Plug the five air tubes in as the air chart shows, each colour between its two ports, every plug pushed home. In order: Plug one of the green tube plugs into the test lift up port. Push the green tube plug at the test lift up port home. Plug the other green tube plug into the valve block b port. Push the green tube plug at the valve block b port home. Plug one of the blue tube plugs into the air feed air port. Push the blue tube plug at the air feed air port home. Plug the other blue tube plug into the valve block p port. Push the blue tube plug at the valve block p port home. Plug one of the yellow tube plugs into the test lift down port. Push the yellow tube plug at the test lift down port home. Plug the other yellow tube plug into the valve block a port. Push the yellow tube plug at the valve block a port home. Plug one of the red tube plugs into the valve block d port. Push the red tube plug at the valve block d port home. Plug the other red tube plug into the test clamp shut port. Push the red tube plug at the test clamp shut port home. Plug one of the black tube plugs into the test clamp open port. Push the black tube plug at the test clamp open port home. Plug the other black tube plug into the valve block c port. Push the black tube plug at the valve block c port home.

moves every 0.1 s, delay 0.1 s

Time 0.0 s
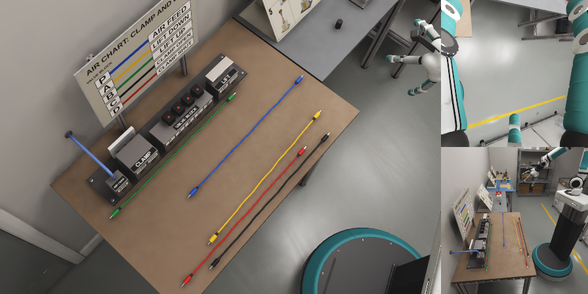C568 R631742403503580559600497500158t500410647i585472647m553573647r447573647l415472647e653639282

hold
B503502497
B510508490
B521516480
B531524471
B539530463
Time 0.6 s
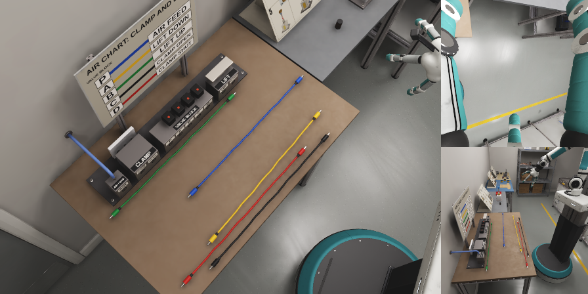C568 R630742402505580559600498495158t500410647i585472647m553573647r447573647l415472647e648639281

B545534457
B549536453
B550536452
R500500501 B549535454
B545533457
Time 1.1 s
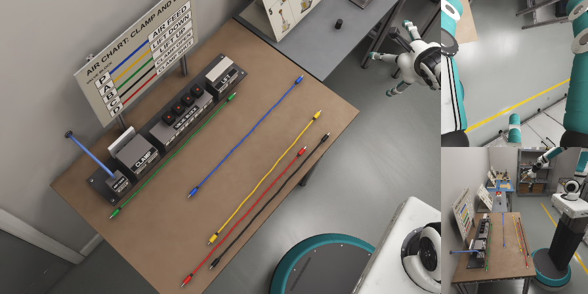C568 R619742400515580558598497479158t500410647i585472647m553573647r447573647l415472647e619639278

B538529462
B530523470
B521516479
B511508489
hold
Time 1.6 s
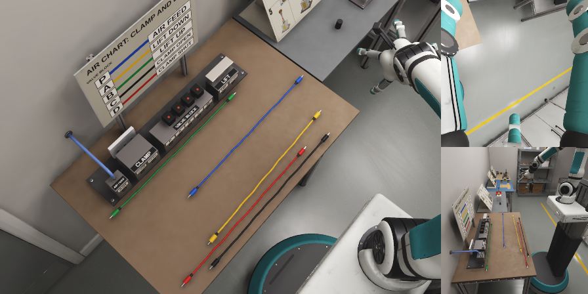C568 R611742401522580555594497467158t500410647i585472647m553573647r447573647l415472647e595639280

hold
hold
hold
hold
Rt500508503i496502502m498497502r503497502l504502502
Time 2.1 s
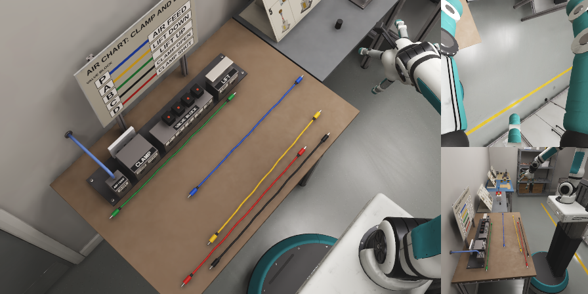C568 R613742401522580555595497467158t500410647i585472647m553573647r447573647l415472647e595639280

Rt500537510i482507507m488484507r512485507l518508507
Rt500569507i461516510m475466510r526467510l539517510
Rt500591490i450520508m467456507r533458508l549522507
Rt500579476i453519502m470460502r531461502l545519502
Rt500547478i470511499m481475499r520475499l529512499
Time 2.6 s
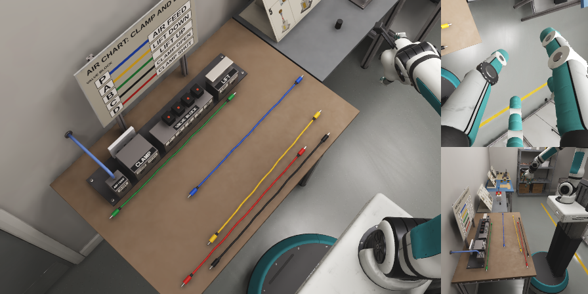C568 R612742401522580555595497467040t500503646i540491657m523533657r478535657l460493657e595639280

Ri490504499m496495500r506493499l506503500
Rt500506496i499500499m499498499r502498499l503501499
Rt500496503i491501491m497495492r502496492l507500492
Rt500491506i493499474m496494473r502493475l509498473
Rt500479513i499497458m499498459r498498458l504496459
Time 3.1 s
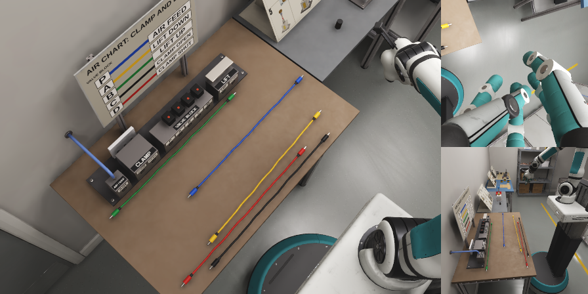C568 R612742401522580555595497467029t500520635i522496652m513519652r488521652l476497652e595639280

Rt500486509i504496464m503504462r495503462l496495464
Rt500485508i508496480m502505477l492495477
Rt500496501m503505491r498503491
Rt500497501i504498497m502503497r499502497l497498496
Ri502499497m501502498
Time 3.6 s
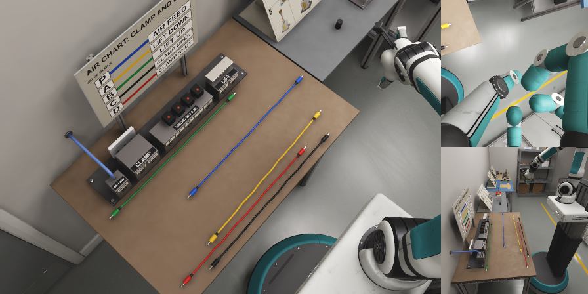C568 R612742401522580555595497467020t500502645i524492612m515521610r485521610l475492609e595639279

R496502498500500501500t500498501i501500497l499500499
R488506495500500504500i501500498
R478511491500499506500
R471514488499499508500
R465517486499499510500
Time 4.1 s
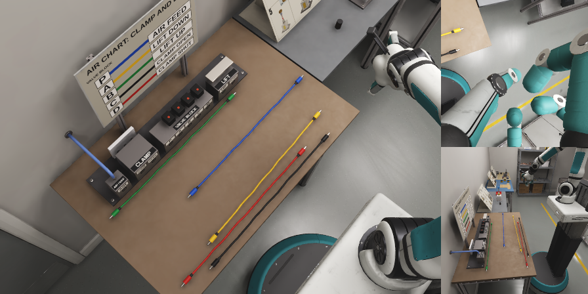C568 R605746398516582555595503468020t500500646i526492608m516522609r484522609l474492608e595639279

R461519486499499511500
R459521484498499511500
R458522484497499511500
R457522484496498511500
R457522484496498510500
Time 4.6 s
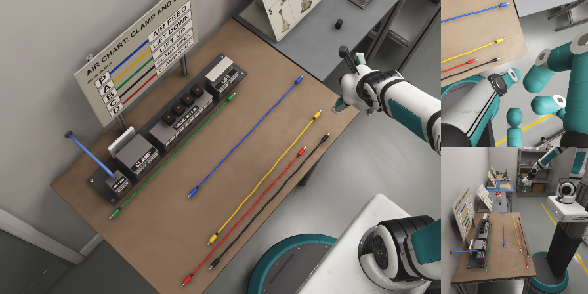C568 R583757390499585552593520469020t500500646i526492608m516522609r484522609l474492608e595639279

R457521484496498509500
R456521484495499509500
R456522484495499509500
R456522484495498508500
R456521484495498507500
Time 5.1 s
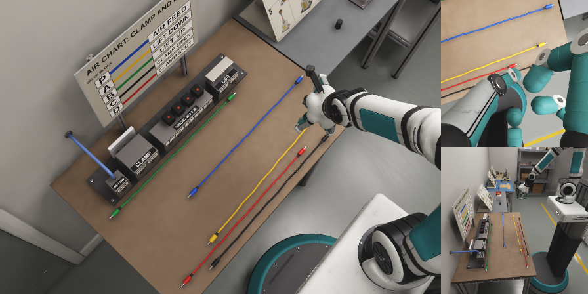C568 R559769381484588545589532469020t500500646i526492608m516522609r484522609l474492608e593639287

R456521484495499506500
R456521483495499506500
R455520483496499505500
R455520483496499504500
R454520483496500504500
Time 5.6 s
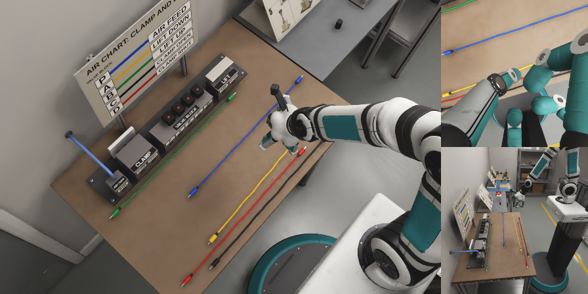C568 R536781372475589537587538467020t500500646i526492608m516522609r484522609l474492608e585641299

R454519482496500504500
R455518482497500504500
R455518482498500503500
R454519483498501503500
R455519483498501503500
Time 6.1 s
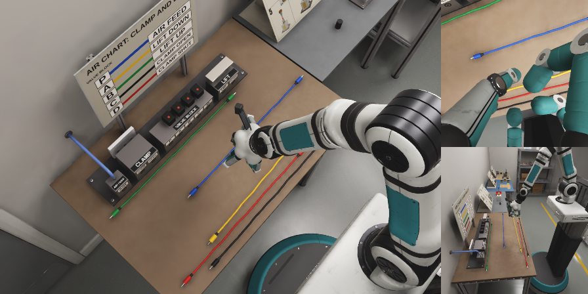C568 R512793363470590532584541464020t500500646i526492608m516522609r484522609l474492608e569647308

R455519483499501503500
R456518483499502503500
R457519482499502503500
R457519483500503504500
R457519484501503504500
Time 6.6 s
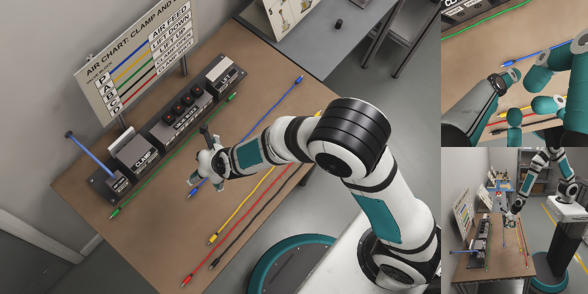C568 R488805354467589532581544460020t500500646i526492608m516522609r484522609l474492608e549657311

R457519484501503504500
R458520483500504504500
R458520483500505505500
R458519484501505505500
R458520484501505505500
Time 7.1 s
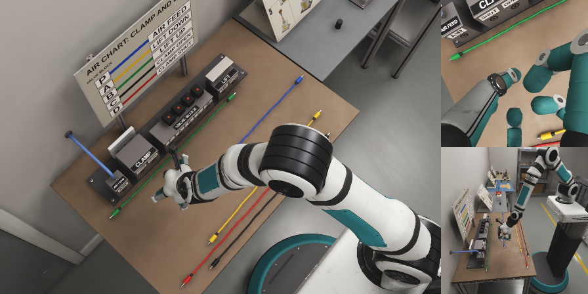C568 R464817345463586536574550454020t500500646i526492608m516522609r484522609l474492608e532670307

R459520483501505506500
R459520483501506506500
R458520483500507507500
R462518485500506507500
R469514488500505506500
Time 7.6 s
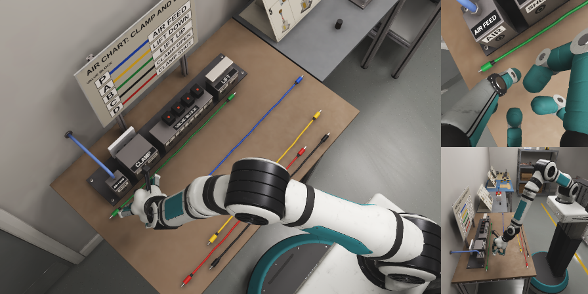C568 R440828336459582541562558447020t500500646i526492608m516522609r484522609l474492608e518688300

R477510491500504504500
R484507493500503503500
R492504496500502503500
R498501499
hold
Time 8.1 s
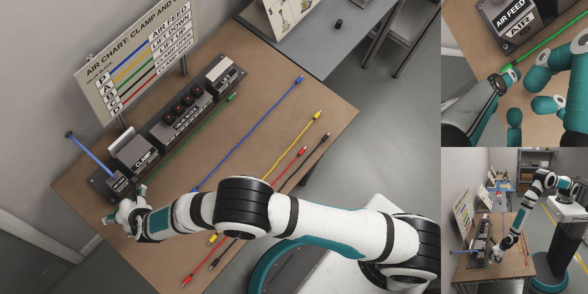C568 R430833332457579544555561443020t500500646i526492608m516522609r484522609l474492608e512698296

R501498500
hold
R498500502500500500500
R493504506499502499500
R488510510498503498500
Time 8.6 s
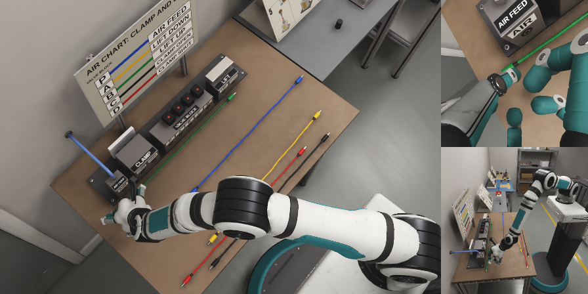C568 R428834333457579544555561443020t500500646i526492608m516522609r484522609l474492608e512699296

R484516512497504497500
R485520511496504497500
R490522508496503497500
R495520505497502498500
R499515502498501499500
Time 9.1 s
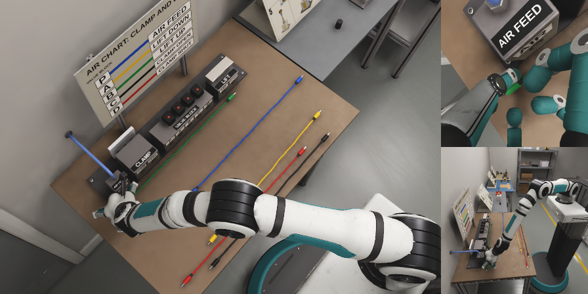C568 R421845338465584542554554436020t500500646i526492608m516522609r484522609l474492608e509713299

R501510500
R501508500500500500500
R501507500
R502506500
R502503499
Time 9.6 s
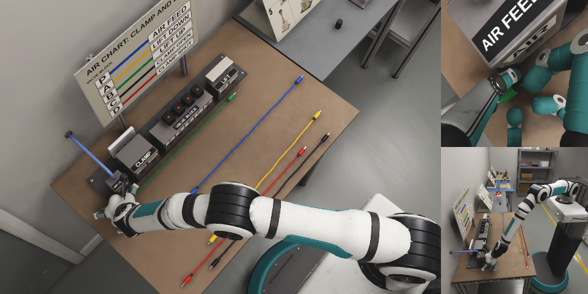C568 R421851338466585541554553435020t500500646i526492608m516522609r484522609l474492608e508720300

R502502499
hold
hold
R503500499
R506499497499500499500
R510499494498499498500
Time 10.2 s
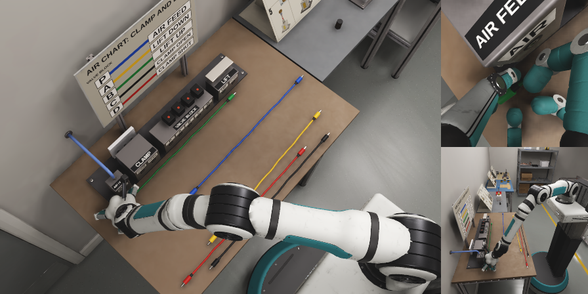C568 R421852338466585541554553435021t500499647i526492608m516522609r484522609l474492608e508721299

R513499491498498498500t500502499
R516499489497497498500
R519499488497496498500
R521499488497496498500
R523499488497496497500t500502499
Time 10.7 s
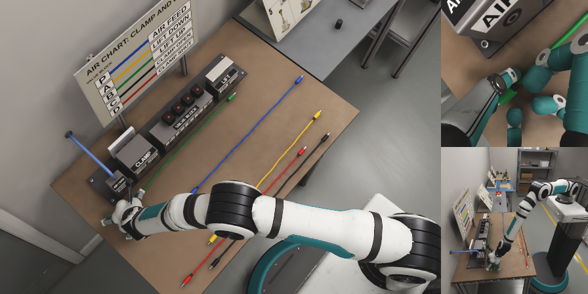C568 R427851333467587536559548435021t500499647i526492608m516522609r484522609l474492608e509715299

R524499488498495498500
R523499489499495499500t500502499
R521499491499497499500t500502499
R519499492500498500500
R515499494t500501500
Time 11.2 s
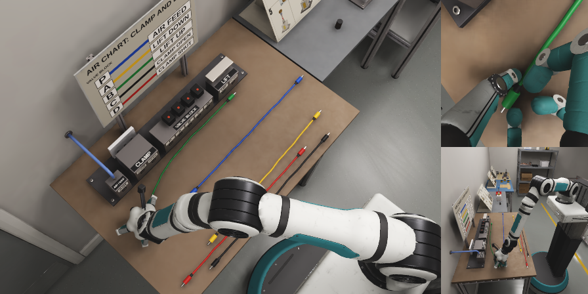C568 R439851326467590530565545439020t500501646i526492608m516522609r484522609l474492608e510707298

R510499497500499500500
R505497499t500499500
R503493501t500499500
R503485504500499500500
R506479508499498500500
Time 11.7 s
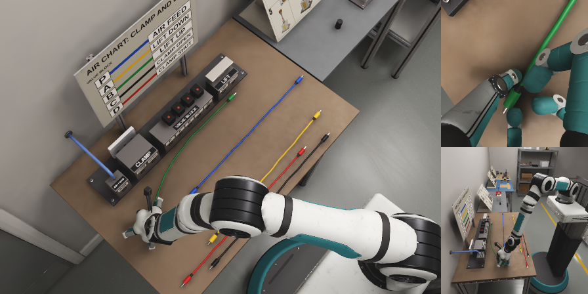C568 R443850325467589530566545440021t500501646i526492608m516522609r484522609l474492608e511704297

R514477516498498499500
R521478525497499498500
R527482534496499497500
R532487539495500497500
R534491541495500498500
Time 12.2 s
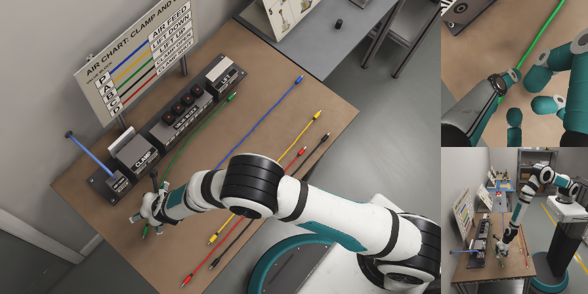C568 R450839336469592525569540440020t500500646i526492608m516522609r484522609l474492608e517692306

R534493540496500500500
R535495540497501501500
R535496541497501501500
R535497541498501502500
R533498542499501503500
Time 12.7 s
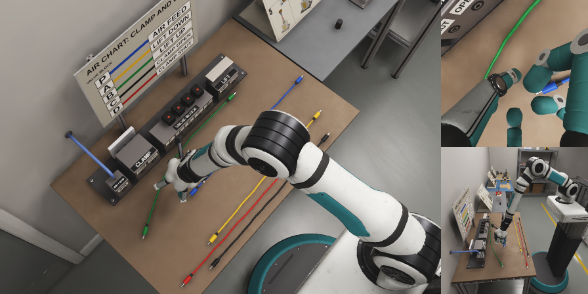C568 R468836358469593519569535437020t500500646i526492608m516522609r484522609l474492608e527686323

R533498542500502504500
R533499542502502505500
R531499543504501505500
R531500544505501505500
R530501545506501505500
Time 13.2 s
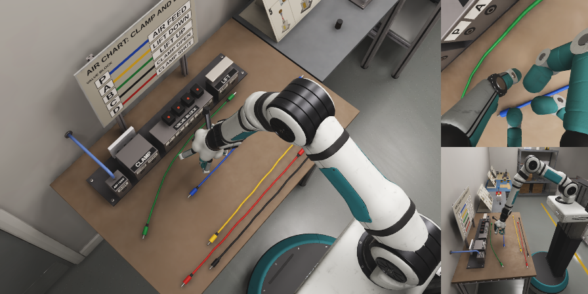C568 R485836381463591520565541435020t500500646i526492608m516522609r484522609l474492608e539686338

R529502545507501505500
R528502545508501504500
R526502544510501503500
R522503538510501503500
R517502531508500502500
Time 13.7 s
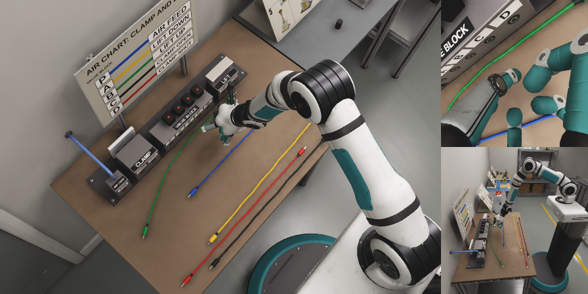C568 R500837406456584533560554441020t500500646i526492608m516522609r484522609l474492608e551691350

R512502522506500501500
R508500516505500501500
R505500507503500500500
hold
hold
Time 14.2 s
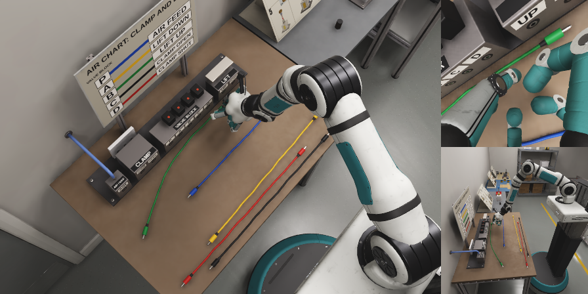C568 R506838418455579541559561447020t500500646i526492608m516522609r484522609l474492608e555696355

hold
hold
hold
R501498499
hold
hold
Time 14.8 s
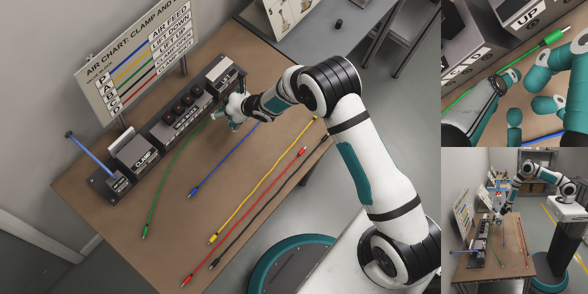C568 R506838418455579541559561447020t500500646i526492608m516522609r484522609l474492608e555695355

hold
R496501507499500499500
R491505514
R488513517497500497500
R488519517496500496500
R492518512497500497500
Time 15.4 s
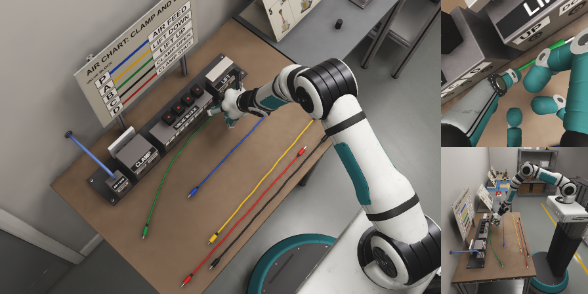C568 R503841423457581539560558445020t500500646i526492608m516522609r484522609l474492608e554700356

R497515504498500498500
R500511501
R501509500500500499500
R501507499
R500505499499500499500
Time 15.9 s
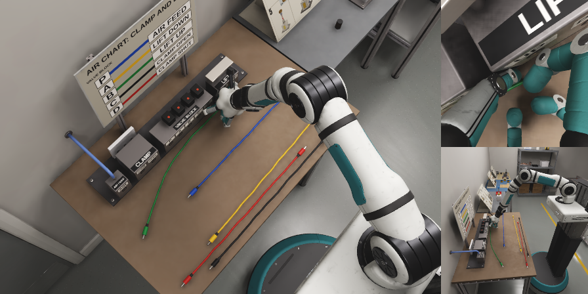C568 R501849426460584536562554444020t500500646i526492608m516522609r484522609l474492608e552709358

R500503499
R501501498
R503500497
R505499496500500499500
R508499493499500498500
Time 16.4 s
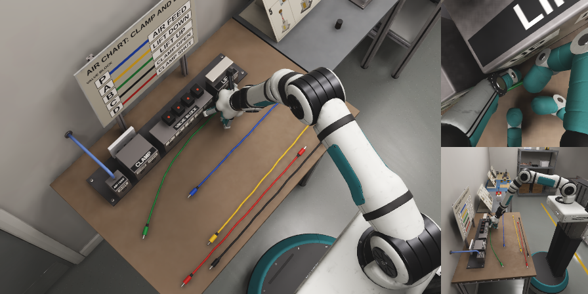C568 R501851426461585535563553443020t500500646i526492608m516522609r484522609l474492608e552710358

R510499490498500498500
R513498487498500498500
R515498484498500498500
R516499482497500497500
R516499482497500497500
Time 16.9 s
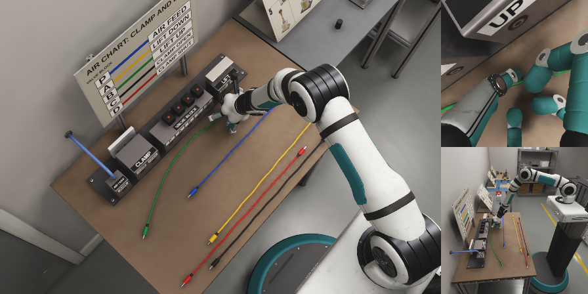C568 R506851420464587533565549441020t500500646i526492608m516522609r484522609l474492608e553706357

R516499483
R514500484499500499500
R511499488
R507499492
R503496496
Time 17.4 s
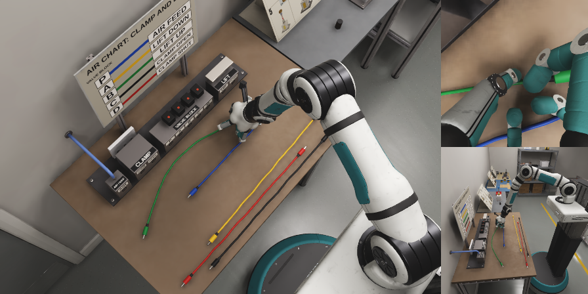C568 R514851412467589530566545440020t500500646i526492608m516522609r484522609l474492608e555702357

R501492498501500501500
R501487498
R502482497501500501500
R504475495502500502500
R507471493502500503500
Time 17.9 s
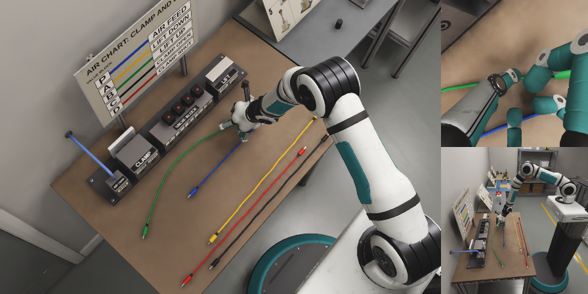C568 R515846411466589531566546441020t500500646i526492608m516522609r484522609l474492608e556697356

R509472491502500503500
R510476490503500503500
R509482491
R506488494501500501500
R503494497501500501500
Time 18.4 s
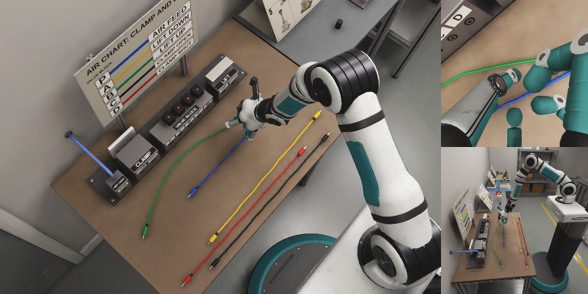C568 R519832407462585535563552443020t500500646i526492608m516522609r484522609l474492608e560683351

hold
hold
Rt500499501i500500501l500500501
Rt500486506i503499512m502503511r498503511l497499512
Rt500457510i519494531m512516530r488516530l481494531
Rt500434506i544486538m528537538r473538538l456486538
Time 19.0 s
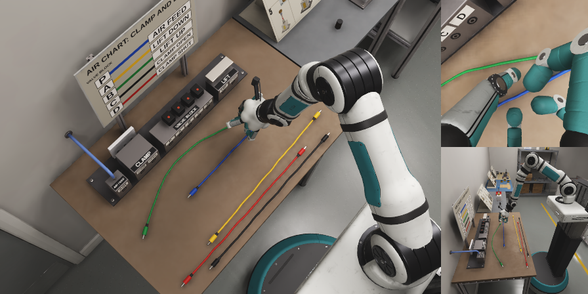C568 R519831406461585536563553443022t500497648i526492611m516522611r484522611l474492611e561683351

Rt500426495i553483526m533545527r467546527l447483526
Ri539487510m524533510r476534510l461487510
Rt500473491i522493499m514519499r486519499l478493499
Rt500491496i509497498l491497498
Rm503504499
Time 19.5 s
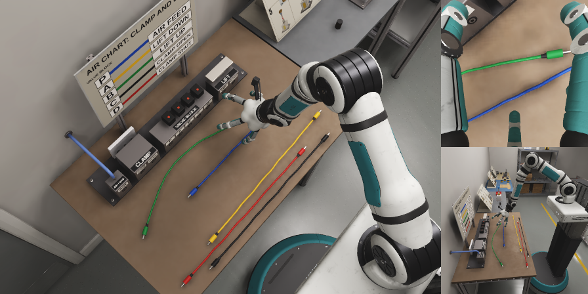C568 R519831406461585536563553443156t500413648i581474648m550569648r450569648l419474648e561683351

R501499499500499500500t500505499i500500499m499499499r500499499l501500499
R502499499500497497500t500510500i495501500m496495500r503495500l505501500
R503499500501495494500t500513500i492502500m495493500r505493500l508503500
R503499500502492492500t500510500i490503500m494492500r506492500l509503500
R504499500502490490500t500507500i490503500m494492500r506492500l510503500
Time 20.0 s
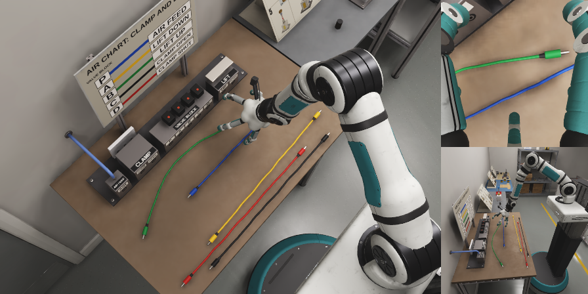C568 R520831406463586535568550446150t500420647i580474647m549568647r450568647l420474647e560682350

R504500500502489488500t500505500i490504500m494491500r506492500l510503500
R503500501502489488500i490504500m494491500r506492500l511503500
R503500501502489489500t500504500i490504500m493491500r506492500l511504500
R503500501502490489500t500505500i490503500m493491500r506491500l511504500
R502500500501492491500t500507500i489503500m493491500r506491500l510504500
